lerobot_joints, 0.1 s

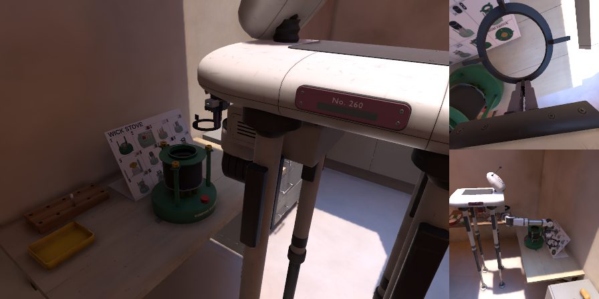R joints 89 110 -95 85 -70 87 3, 637 -404 252, -1 -1 -100, -13 -99 1, 5. Torso joints 686. Base. Camera -98 585 725, 52 -74 -44, -81 -59 3
{"j1.pos": 88.7, "j2.pos": 109.6, "j3.pos": -95.2, "j4.pos": 85.4, "j5.pos": -70.5, "j6.pos": 87.2, "j7.pos": 2.8, "grip.pos": 5, "t1.pos": 685.6, "forward.pos": 0.0, "left.pos": 0.0, "turn_left.pos": 0.0}

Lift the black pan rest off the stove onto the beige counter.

{"j1.pos": 88.4, "j2.pos": 109.2, "j3.pos": -99.1, "j4.pos": 82.2, "j5.pos": -70.3, "j6.pos": 83.8, "j7.pos": 24.8, "grip.pos": 0, "t1.pos": 685.7, "forward.pos": -0.2, "left.pos": 0.1, "turn_left.pos": 0.0}
